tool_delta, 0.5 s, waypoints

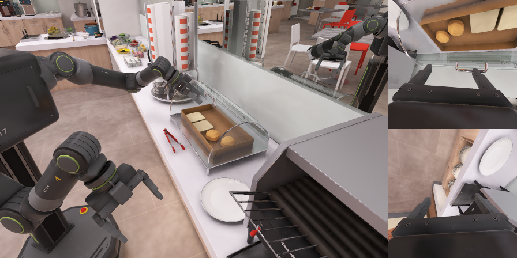R -129 456 316, 49 87 -7, 60 -27 75, 110. L 17 422 903, 75 66 0, -6 6 100, 102. Camera 1454, 0 55 83, 100 1 0

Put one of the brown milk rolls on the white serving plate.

R521486544 L538503534500500500500
